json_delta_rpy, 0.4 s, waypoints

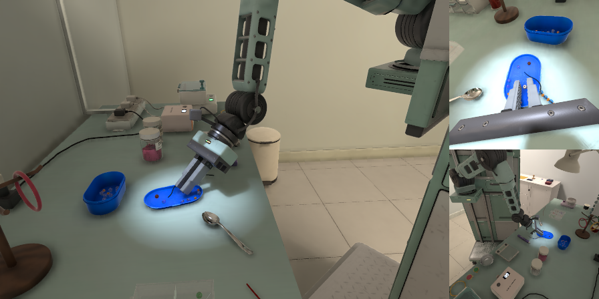R 455 432 676, 6 76 -64, 100 -8 0, 13. Camera 0 709 1016, 68 -59 -44, -66 -75 -1

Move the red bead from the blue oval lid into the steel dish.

{"arm": {"position": {"x": 4.4, "y": 7.8, "z": 10.6}, "rotation": {"roll": 0.0, "pitch": -0.1, "yaw": -0.1}}}
